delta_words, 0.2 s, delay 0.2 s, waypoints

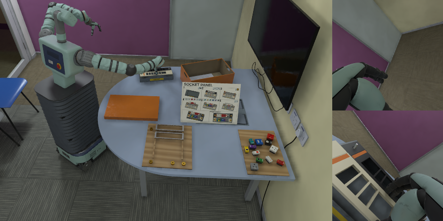R -66 1352 1931, 0 100 0, -15 0 99, 50, tips 13 7 104, 20 70 105, 6 70 105. L -589 1087 2145, 0 100 0, -58 0 -82, 81, tips 13 10 103, 18 -89 104, 3 -89 105. Base. Camera 1419, 1 68 73, 100 -2 0

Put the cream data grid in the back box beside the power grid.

R right 1 down 3 ccw 1 close 14t502528495i499485498m500485497 L right 0 tipaway 0
